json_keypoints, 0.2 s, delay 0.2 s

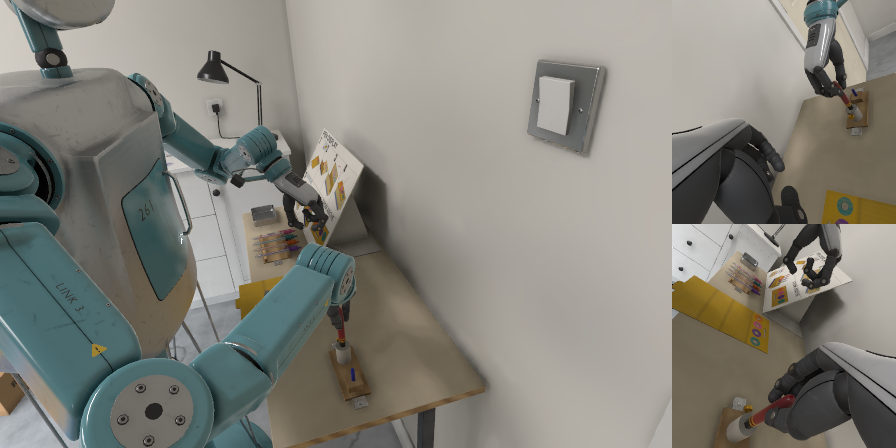R 426 -82 853, 2 6 -100, 29 96 6, 4, tips 16 37 124, 24 57 125, 6 56 125. L 388 141 922, 6 -4 -100, -82 56 -7, 11, tips 17 -28 106, 17 -66 108, 6 -44 74. Base. Camera 401 -644 1353, 6 88 -47, 99 -11 -8
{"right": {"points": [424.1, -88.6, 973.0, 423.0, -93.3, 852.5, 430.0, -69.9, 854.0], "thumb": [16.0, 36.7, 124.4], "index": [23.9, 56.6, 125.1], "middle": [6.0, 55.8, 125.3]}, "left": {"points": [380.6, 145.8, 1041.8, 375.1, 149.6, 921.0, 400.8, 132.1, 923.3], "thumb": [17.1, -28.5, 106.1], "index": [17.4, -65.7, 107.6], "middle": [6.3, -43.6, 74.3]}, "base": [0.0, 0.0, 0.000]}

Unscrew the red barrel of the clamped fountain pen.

{"right": {"points": [432.5, -88.2, 974.2, 432.7, -89.5, 853.8, 422.7, -72.3, 855.3], "thumb": [16.4, 46.8, 121.5], "index": [22.9, 52.0, 123.6], "middle": [5.7, 50.7, 123.5]}, "left": {"points": [380.7, 145.8, 1042.0, 374.9, 149.6, 921.2, 401.0, 131.9, 923.5], "thumb": [16.9, -28.0, 106.2], "index": [17.6, -65.3, 107.1], "middle": [6.3, -43.0, 74.1]}, "base": [-0.1, -0.2, 0.000]}
